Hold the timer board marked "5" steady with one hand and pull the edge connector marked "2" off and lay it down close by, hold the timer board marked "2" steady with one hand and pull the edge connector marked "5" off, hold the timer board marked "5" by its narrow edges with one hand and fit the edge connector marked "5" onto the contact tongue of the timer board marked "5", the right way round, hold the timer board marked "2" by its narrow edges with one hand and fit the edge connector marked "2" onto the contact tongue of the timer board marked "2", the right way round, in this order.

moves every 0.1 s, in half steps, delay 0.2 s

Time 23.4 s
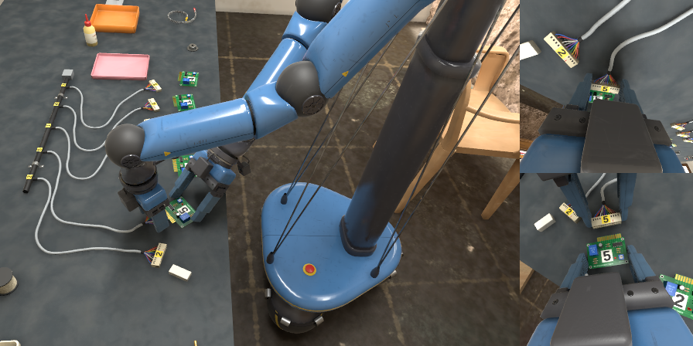C548 R476691391448571453434501575074e544607475 L462689382509599508434500575052e530611400

R500496500499500502500 L503506504
R502494501498500504500 L505506504
R502494501496500505500 L506508505
R502494501 L506506505
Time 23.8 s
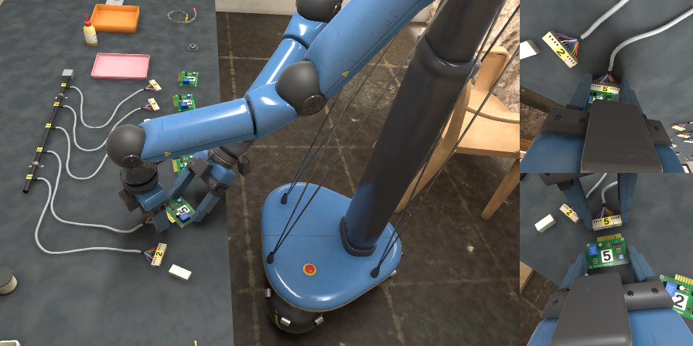C548 R476691391447570453434500575074e544607476 L462690382509599508434500575052e530611400

R500494500 L505504503
R500496500499500502500 L502502501
hold
hold
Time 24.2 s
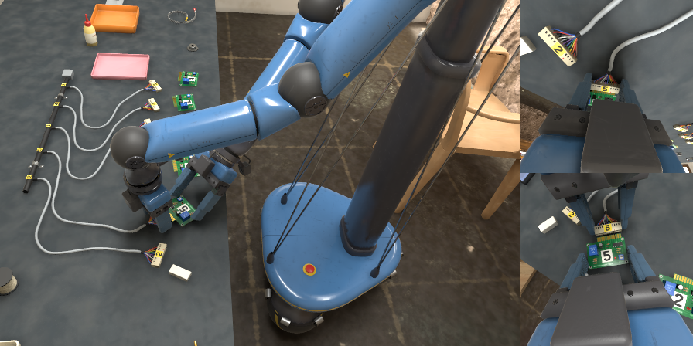C548 R476690391446568451434500575074e545609478 L463692383509599508434500575052e531612401

hold
hold
hold
L502500501499498502500
L504500502
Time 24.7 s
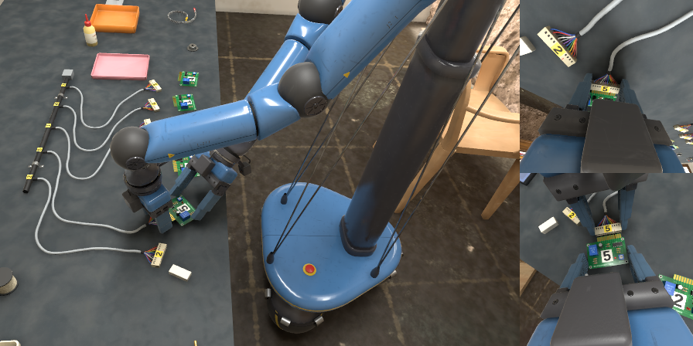C548 R476690391445568451434500575074e546609478 L463692383509599508434500575052e531612401

L505500503
L505500504
R498498499499500502500 L505500504
R497496496 L506500505
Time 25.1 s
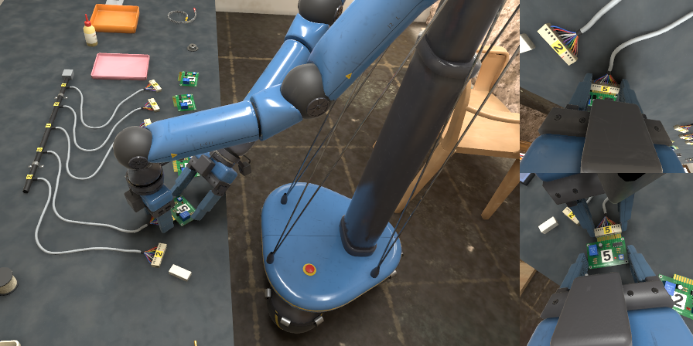C548 R476690391445568451434500575074e545609478 L464692383508599508433500575052e533613401

R495494496497500501500 L510502507501500498500
R495492493496500503500 L514502509502500496500
R491490491 L516504512
R489488490496500503500 L518506513504500495500
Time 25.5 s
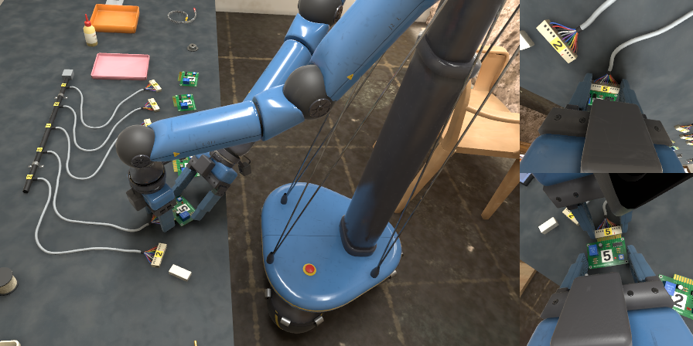C548 R476690391445567451434500575074e545609478 L464692384508599507433500575052e534614402

R486484487494498504500 L520506514505500494500
R486482487 L518506513
L519508516
R486482487495500506500
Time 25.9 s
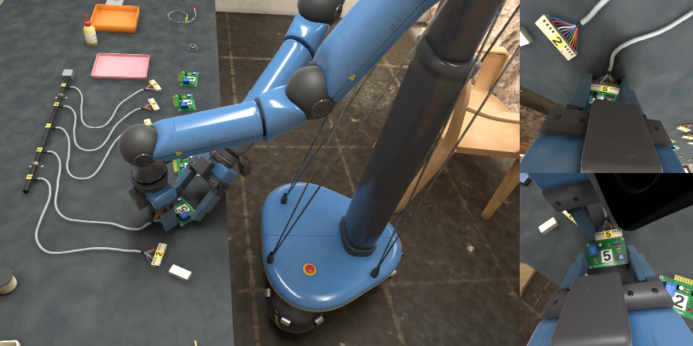C548 R476690391445567451434500575074e545609477 L465692385508599507433500575052e535615402

hold
hold
R490486488496498505500 L514506509
R495490493497498501500 L509504504503500495500
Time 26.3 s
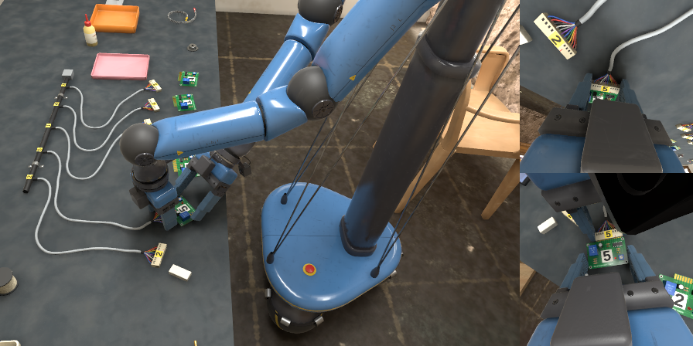C548 R476690391444567451434500575074e545609477 L465692385507599507434500575052e536615403

R498494499 L504500502501500498500
R501498503500498500500 L498498499500500500500
R503500504 L496498498499500502500
hold
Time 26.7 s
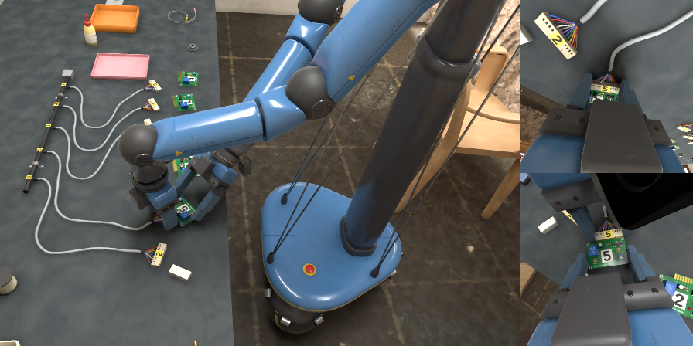C548 R476690391445568451434500575074e545609478 L465692385508599508433500575052e535615403

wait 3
L499500497
R504500502500500500514 L500500500500500500500
hold
hold
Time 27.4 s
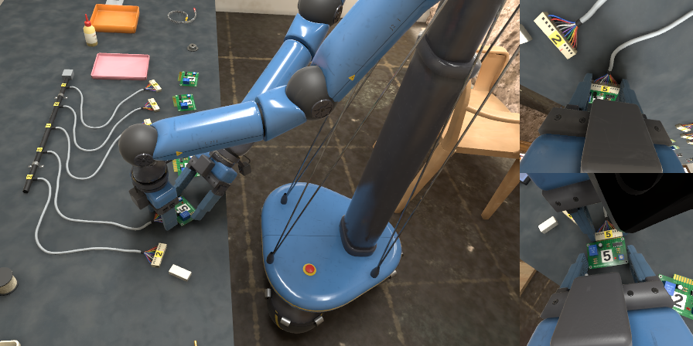C548 R476690391445568451433500575074e545609478 L465692385508599508433500574052e535615403

R502500501
hold
hold
R503494504
R506488510
